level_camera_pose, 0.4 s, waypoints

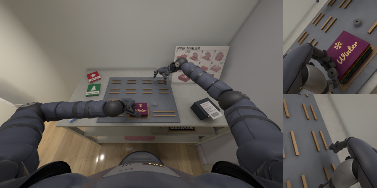R 150 525 555, -1 100 1, -70 -2 71, 96, tips 15 -9 124, 24 102 126, 6 102 125, -10 40 66, -21 39 59. L -67 543 286, 0 100 -1, -33 0 -94, 22, tips 15 -27 124, 24 -64 126, 6 -64 125, -10 -40 66, -21 -39 59. Base. Head 0 52. Camera 616, 0 79 61, 100 0 0
R538631389499600501430498571096t500500500i500500500m500500500r500500500l500500500 L483636322500600499467500406022t500500500i500500500m500500500r500500500l500500500 B500500500 E500500

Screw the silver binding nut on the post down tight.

R538631389499600501430499571096 L483636321500600500523500403005t501493498i500503499m500502499r500500497l500500497 E500499
